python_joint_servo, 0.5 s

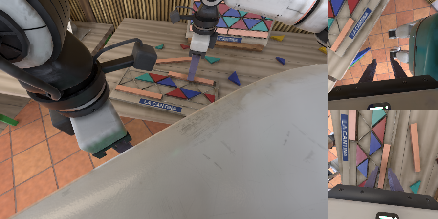R joints 85 70 -79 115 91 -96 1, 403 -329 900, 1 1 -100, 69 -72 0, 35. L joints 114 13 -90 121 -67 83 19, 262 -1 970, 0 0 -100, -100 -5 0, 51. Torso joints 308. Base. Camera 128 -35 1262, 44 -27 -86, -52 -86 0
right.servo_j([1.476, 1.223, -1.374, 2.000, 1.589, -1.672, 0.015])
right.gripper.move(0.035)
left.servo_j([1.990, 0.226, -1.568, 2.110, -1.166, 1.445, 0.334])
left.gripper.move(0.051)
torso.move(0.308)
base.move(0.000, 0.000, 0.000)

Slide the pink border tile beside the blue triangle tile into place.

right.servo_j([1.443, 1.239, -1.383, 2.008, 1.567, -1.624, 0.005])
